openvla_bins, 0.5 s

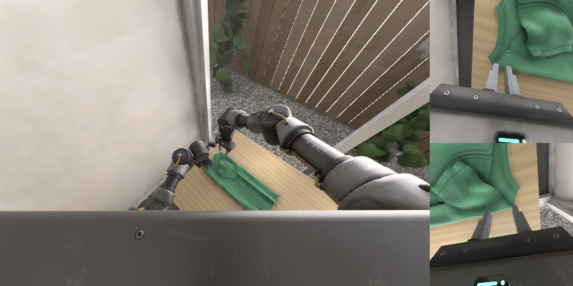R 54 51 880, -6 58 81, -73 -58 36, 42. L -53 128 823, 8 44 89, 73 58 -35, 14. Base. Head 0 58. Camera 839, 0 -53 -85

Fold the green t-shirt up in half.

128 128 128 128 128 128 97 128 129 128 128 128 128 32 128 128 128 128 128
